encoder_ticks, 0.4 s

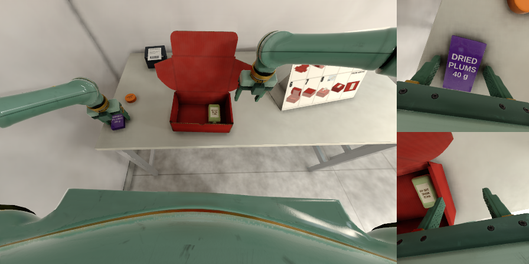R joints 104 37 -109 98 110 -83 86, 524 -179 132, 13 1 -99, 0 -100 0, 72. L joints 71 65 -88 96 91 -77 76, 475 397 15, 12 3 -99, 31 -95 1, 82. Torso joints 319. Base. Camera 138 3 536, 48 2 -88, 4 -100 0
3229,2467,806,3167,3301,1101,3028,72,2856,2790,1052,3144,3087,1177,2908,82,319,0,0,2048

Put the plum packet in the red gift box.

3230,2467,806,3167,3301,1101,3028,72,2857,2791,1052,3145,3088,1175,2909,82,319,0,0,2048
